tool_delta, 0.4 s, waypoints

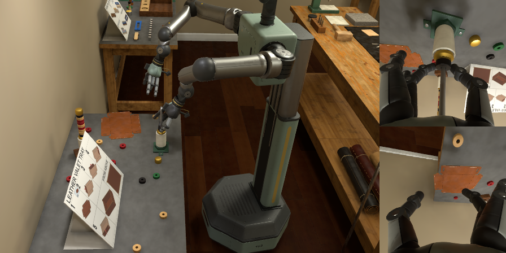R -201 1108 1899, -40 91 -12, 30 0 -95, 79, tips 0 -49 145, 23 102 130, 0 47 147, -23 103 129. L -101 1155 1585, -51 85 -12, 20 -1 -98, 26, tips 0 24 145, 23 -78 145, 0 -20 146, -23 -78 145. Base. Camera 1291, 2 59 81, 100 -4 0

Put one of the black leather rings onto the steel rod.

R500500500501499500501t500500500i500499501m500500500r500499500 L503500505500500500485t500488496i500501500m500514496r500500499 B499500500
